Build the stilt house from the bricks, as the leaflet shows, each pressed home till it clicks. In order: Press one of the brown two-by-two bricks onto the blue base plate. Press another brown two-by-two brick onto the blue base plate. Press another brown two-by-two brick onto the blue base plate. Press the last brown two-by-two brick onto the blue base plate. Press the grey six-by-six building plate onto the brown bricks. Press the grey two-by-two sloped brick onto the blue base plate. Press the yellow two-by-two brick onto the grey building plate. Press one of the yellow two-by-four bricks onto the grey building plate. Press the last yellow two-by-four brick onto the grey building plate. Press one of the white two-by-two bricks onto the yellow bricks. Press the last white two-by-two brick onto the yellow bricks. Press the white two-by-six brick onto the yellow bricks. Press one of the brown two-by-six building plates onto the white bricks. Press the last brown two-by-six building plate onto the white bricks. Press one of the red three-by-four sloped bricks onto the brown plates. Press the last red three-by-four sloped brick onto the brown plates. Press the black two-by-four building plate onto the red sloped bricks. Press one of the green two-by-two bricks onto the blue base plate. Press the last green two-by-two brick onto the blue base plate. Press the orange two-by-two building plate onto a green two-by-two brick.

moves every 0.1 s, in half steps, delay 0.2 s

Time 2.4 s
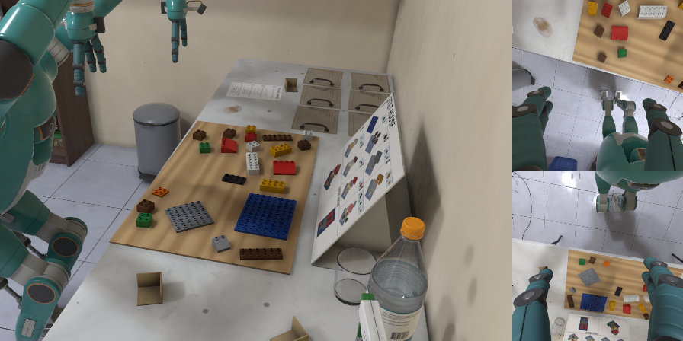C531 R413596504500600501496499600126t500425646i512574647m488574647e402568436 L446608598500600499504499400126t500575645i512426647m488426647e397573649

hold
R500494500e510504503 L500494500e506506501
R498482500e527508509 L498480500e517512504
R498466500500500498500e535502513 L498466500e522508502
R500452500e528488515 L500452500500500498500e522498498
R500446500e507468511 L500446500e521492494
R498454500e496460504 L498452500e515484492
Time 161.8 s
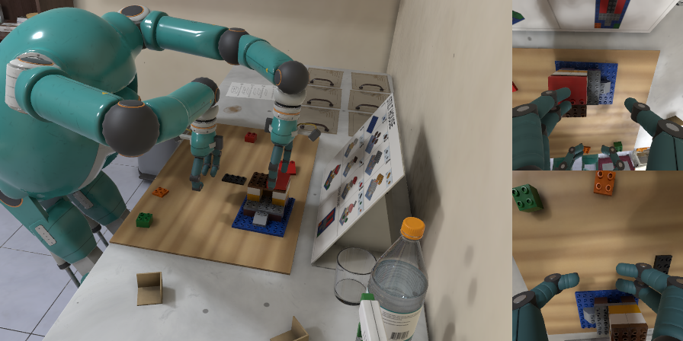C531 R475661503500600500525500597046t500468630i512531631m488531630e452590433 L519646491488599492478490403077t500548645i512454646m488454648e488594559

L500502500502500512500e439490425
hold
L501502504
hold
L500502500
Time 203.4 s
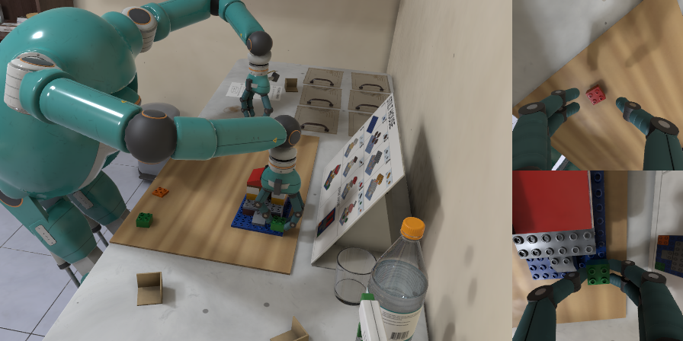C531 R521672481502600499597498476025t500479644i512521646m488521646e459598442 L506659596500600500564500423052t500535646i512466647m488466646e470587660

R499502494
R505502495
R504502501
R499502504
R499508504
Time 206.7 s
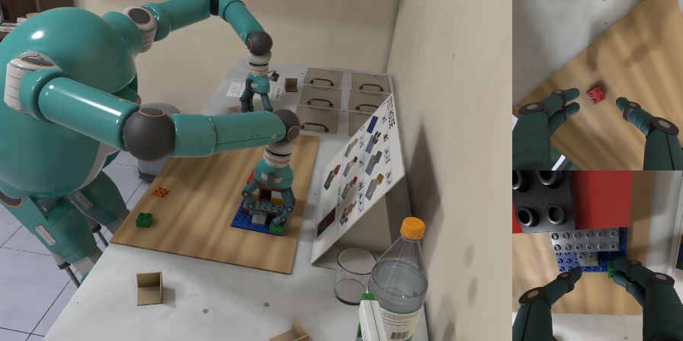C531 R514668483491600502597509476044t500468645i512529646m488529646e458597441 L506659596501600500564499423052t500535646i512466647m488466646e470586660

R496522501m500503502
Ri500504501m500504502
Ri500505502m500505503
hold
R496522501i500506502m500506503
R496520501m500506503 L502498498
R496508501i500507502m500507503 L496490487
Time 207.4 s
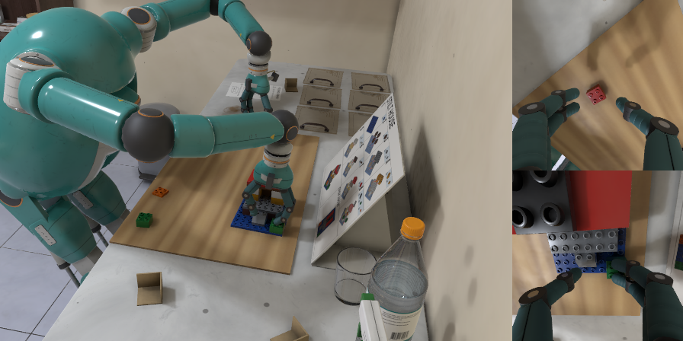C531 R514669483493600501597507476042t500468645i512528646m488528645e458597441 L506659596500600500564499423052t500535646i512466647m488466646e470587660

R496492501i500507502 L487480472
R498484500m500506503 L470482442500506500500
R502478498 L454492414500512500500
R502472486500504500500i500498499m500498499 L442500396500518500500
R501470469500508498500i500496499m500496498 L438506391500522502500e566526422
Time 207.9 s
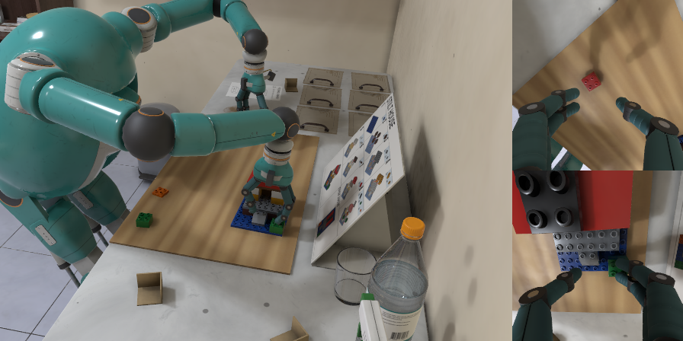C531 R514665483491600502597510476049t500468645i512534648m488535649e458596440 L498656582500600500559500419052t500535646i512466647m488466646e476588655

R502472437499518496500m500496498 L437506387500524500500e568524406
R503476404499530494500m500498499e462478452 L435506387500526500500e564526394
R504482386496538490500e455478449 L435506387500526500500e558526381
R506486386494538491500 L435506387498526502500
R504496402497530492500 L437506389498526502500
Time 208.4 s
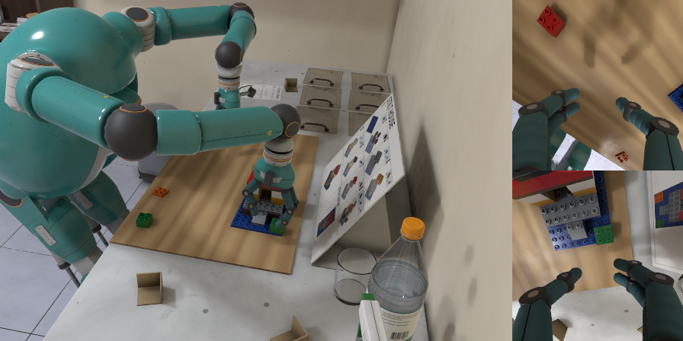C531 R515659464496600502590504456045t500468645i512531647m488531647e450591430 L482657555501600501541500409052t500535646i512466647m488466646e493595629

R503504420497522494500 L437506389498526500500
R500516453 L437506389500526500500
R501522484 L435506389500524500500
R502516498 L435506389498526500500e486504366
R500506500500500500500 L436506391498526500500
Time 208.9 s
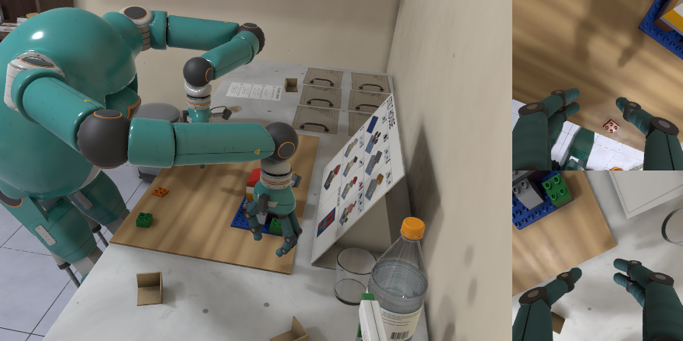C531 R516661447500600500582500442045t500468645i512531647m488531647e445592425 L465659525500600501518501402052t500535646i512466647m488466646e498601592

L435504389498526500500
L435506389498526500500
L438506393498522500500
L441510400498518500500
L450516417498512500500
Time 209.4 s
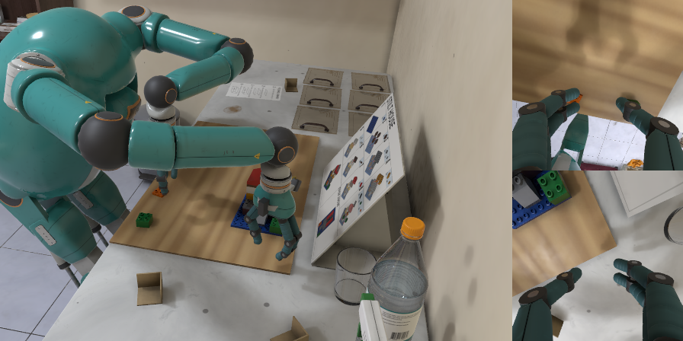C531 R516661446500600500582500442045t500468645i512531647m488531647e445592425 L448660496500600501495501400052t500535646i512466647m488466646e487601559

L464524439
L480528467498502500500
L494526487
L500516498
hold
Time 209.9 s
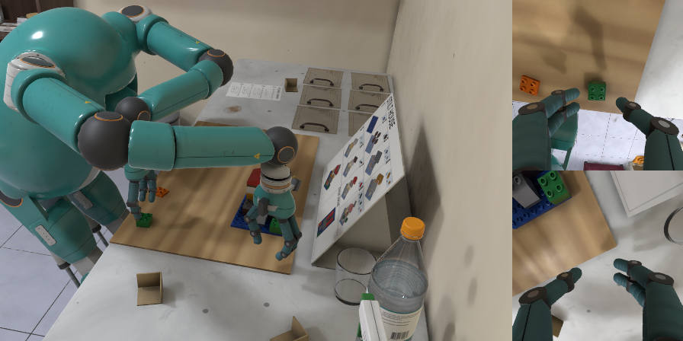C531 R516661447500600500582500442045t500468645i512531647m488531647e445592425 L440666482500600500489500401052t500535646i512466647m488466646e478604546

hold
hold
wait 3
L503522504502498500500t500492500i500509500m500508500
L503542506t500488500i500512500m500512500
L503538504500498500500t500488500i500512500m500512500
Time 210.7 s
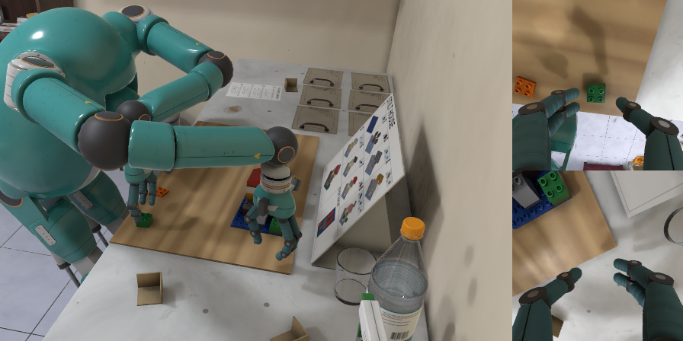C531 R516661447500600500582500442045t500468645i512531647m488531647e445592425 L440667482500600500489500401052t500535646i512466647m488466646e478605547

L502518500t500497500i500501500m500501500
L500506500t500491497i500507498m500506498
Lt500481492i500515495m500515495
Lt500470486i500524491m500524491
Li500524491m500523492
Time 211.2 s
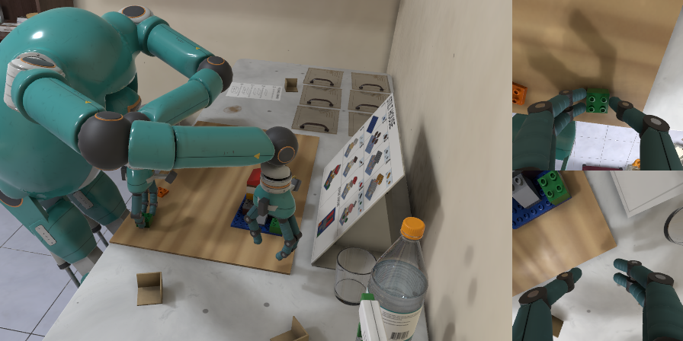C531 R516661447500600500582500442045t500468645i512531647m488531647e445592425 L441674483500600500491500400028t500523645i512477646m488477646e478608547

hold
hold
L500496500
L504488499
L516474501500494500500
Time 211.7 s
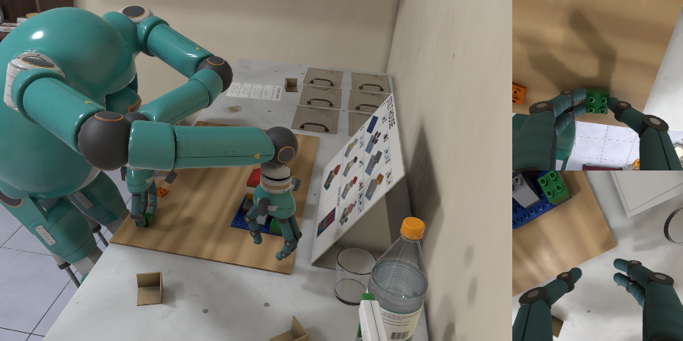C531 R516661447500600500582500442045t500468645i512531647m488531647e445592425 L440673483500600500491500400025t500521644i512479646m488479646e478608547

L535464502500484500500
L559470502500462500500
L578482504500444500500
L584490505500434500500
L584492505500432500500
